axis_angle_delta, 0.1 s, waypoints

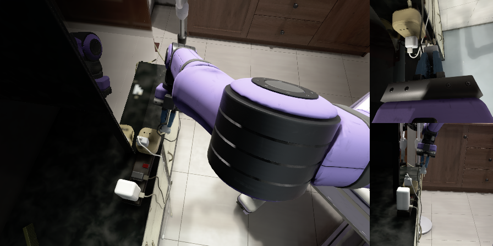R 574 -603 161, 52 34 -78, -62 78 -8, 11. Camera 725 -328 761, -28 -35 -89, -80 60 2

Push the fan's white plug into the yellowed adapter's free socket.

position: -0.1 0.0 0.1; rotation: 0.00 -0.76 0.66 0.9; gripper: 0.0
